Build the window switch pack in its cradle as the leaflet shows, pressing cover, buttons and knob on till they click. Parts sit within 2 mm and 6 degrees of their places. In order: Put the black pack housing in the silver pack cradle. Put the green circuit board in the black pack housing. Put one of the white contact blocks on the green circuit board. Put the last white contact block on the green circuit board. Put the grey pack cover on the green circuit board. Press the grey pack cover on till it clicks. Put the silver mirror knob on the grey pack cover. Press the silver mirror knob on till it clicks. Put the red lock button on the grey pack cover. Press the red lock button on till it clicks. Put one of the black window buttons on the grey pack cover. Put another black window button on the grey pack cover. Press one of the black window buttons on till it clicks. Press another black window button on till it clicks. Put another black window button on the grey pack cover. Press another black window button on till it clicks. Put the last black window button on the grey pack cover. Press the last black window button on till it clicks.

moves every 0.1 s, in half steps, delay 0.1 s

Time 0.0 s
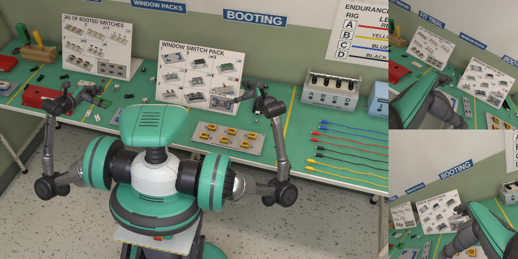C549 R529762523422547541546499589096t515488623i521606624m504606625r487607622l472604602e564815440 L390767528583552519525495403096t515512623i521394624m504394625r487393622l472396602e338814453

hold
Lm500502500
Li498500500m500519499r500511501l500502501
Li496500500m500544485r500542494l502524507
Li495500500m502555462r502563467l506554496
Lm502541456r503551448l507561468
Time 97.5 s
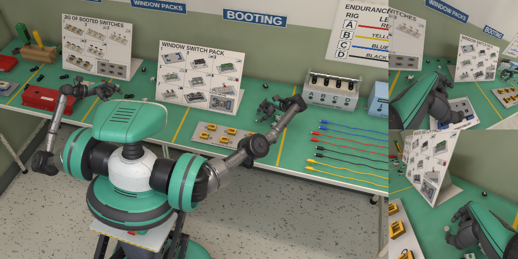C549 R558829551444582489481500598017t515524625i515569626m507544574r490540566l479539560e539786470 L391801564578557472466500406041t515492624i515415626m506457574r490460566l479461560e325816483

R488516496
R488516498
R490516497
R492516498
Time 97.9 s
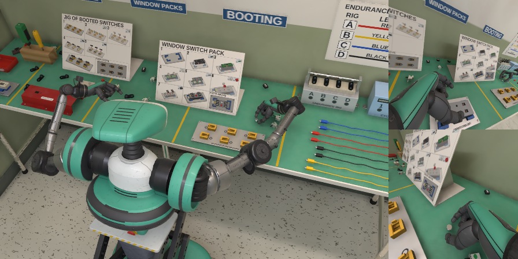C549 R556832551444582489481500598017t515524625i515569626m507544574r490540566l479539560e541791466 L391801564578557472466500406041t515492624i515415626m506457574r490460566l479461560e325816483

R496514498
R498510499
R498508499
R498510499
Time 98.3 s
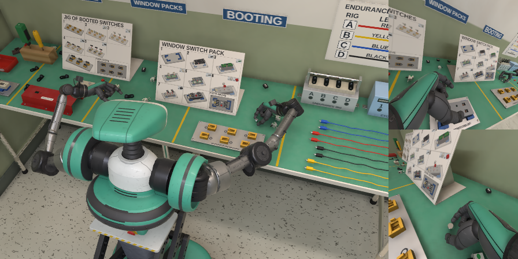C549 R556834550444582489481500598017t515524624i515569626m507544574r490540566l479539560e541792466 L391801564578557472466500406041t515492624i515415626m506457574r490460566l479461560e325816483

Ri500500499
hold
hold
R497510501
hold
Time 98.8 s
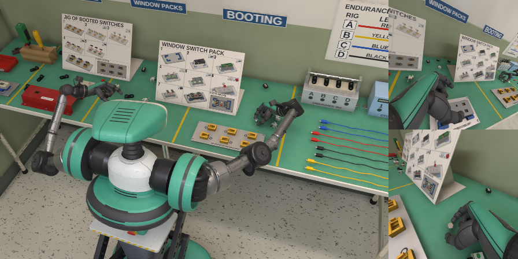C549 R556834550444582489481500598017t516525624i515569625m507544574r490540566l479539560e541792466 L391801564578557472466500406041t515492624i515415626m506457574r490460566l479461560e325816483

Rt499501500
R497508501t499505499i500496499m500500499r500500499l500500499
R498500499t500510498i501492499m500500497r500500497l501500497e506498492
R498492499t500512497i501491498e508496489
R498490499t500510498i501493499m500500497r500500497l501501497e506498492
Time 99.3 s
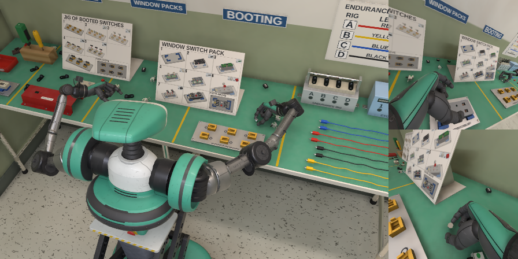C549 R556834550444582489481500598009t516530623i516564624m507544572r490540564l479539558e541791466 L391801564578557472466500406041t515492624i515415626m506457574r490460566l479461560e325816483

Rt500506499i500495499m500500497r500500497l501501497
Rt500501500i500498500m500500497r500500497
Rt500499501i499500500m500500497r500500497l500500498
Ri500499500m500500497r500501498l500501498
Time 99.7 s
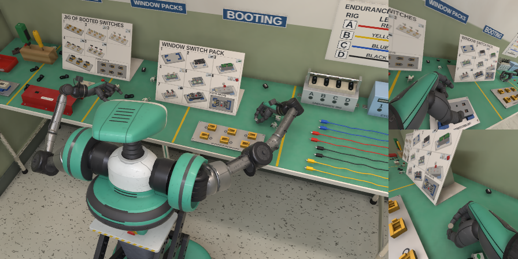C549 R556833550444582489481500598004t515534623i516562624m507544569r490540561l479540555e542791465 L391801564578557472466500406041t515492624i515415626m506457574r490460566l479461560e325816483

R499496502t500501500
R493478501t500502500l500501500
R484456501
R461442502t500502500
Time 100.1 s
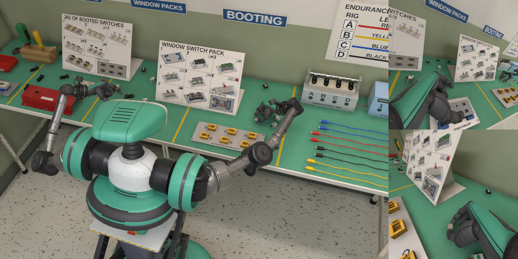C549 R555830551444582489481500598005t515533624i516562624m507544566r490541559l479541553e543791463 L391801564577557472466500406041t515492624i515415626m506457574r490460566l479461560e325816483

R434440501i500498500
R410448502t500504499i500497500r500501500
R397458502i500496499r499501499l500500499
R390468503t501505498i501494498m500501498r499501498e510508476
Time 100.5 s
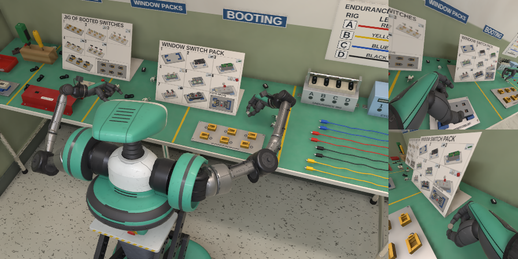C549 R540818551444582489481500598004t515534624i516562625m507544566r490541559l479541554e547794455 L391801564578557472466500406041t515492624i515415626m506457574r490460566l479461560e325816483

R387474504t500506498i501493498l500501498e506504485
R386478505t500507498i501493498m500501498r500501498e500506496
R386482505t500508498i501493498m500500498r500501498e495508504
R386488505t501507498i501494498l500500499e493508510
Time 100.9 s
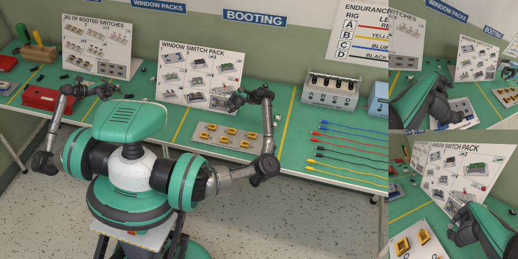C549 R517813552444582489481500598003t515534623i516561624m507545564r490542557l478542552e547795454 L391801564577557472466500406041t515492624i515415626m506457574r490460566l479461560e325816483

R386490505t501505499i501495499m500500499e490506515
R387492504t500502500i500498500m500500501
R387492504m500500502r500500501l501499501
R384494504i500497499m500500503r500499502l501499502
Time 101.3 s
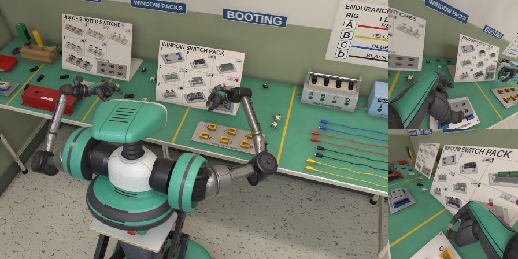C549 R493811553444582489481500598004t515534624i515562625m507545563r490543556l478542551e544796458 L391801564577557472466500406041t515492624i515415626m506457574r490460566l479461560e325816483

R384496504t501503499i501496499
R386498505r500500502
R386498505500498500500m499500501r500500501l500500501e469500545
R384498504t500504499
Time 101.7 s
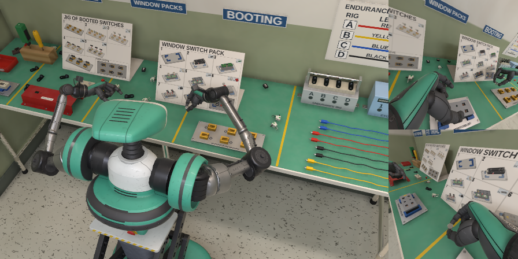C549 R470811555444582488481501598004t515534624i516561625m507545566r490542559l479541553e538798466 L391801564577557472466500406041t515492624i515415626m506457574r490460566l479461560e325816483

R387500504i500495499
R387500504i500496499
R387502504
R393502505
